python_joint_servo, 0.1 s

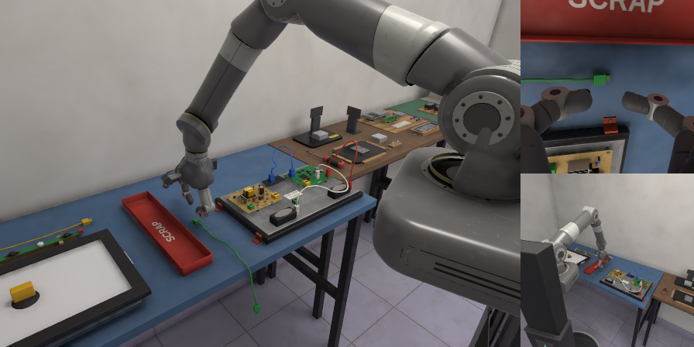R joints 14 65 8 82 -29 30 20, 711 -106 857, 15 -6 -99, 93 -34 16, 32, tips 0 -29 157, 30 125 157, 0 26 160, -30 125 157. Torso joints 917. Base. Camera 94 578 1447, 44 -77 -46, -86 -51 3
arm.servo_j([0.245, 1.127, 0.145, 1.436, -0.503, 0.520, 0.350])
arm.gripper.move(0.032)
arm.move_thumb(0.000, -0.029, 0.157)
arm.move_index(0.030, 0.125, 0.157)
arm.move_middle(0.000, 0.026, 0.160)
arm.move_ring(-0.030, 0.125, 0.157)
torso.move(0.917)
base.move(0.000, 0.000, 0.000)

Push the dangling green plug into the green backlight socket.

arm.servo_j([0.258, 1.092, 0.163, 1.460, -0.522, 0.539, 0.292])
arm.move_thumb(0.000, -0.028, 0.158)
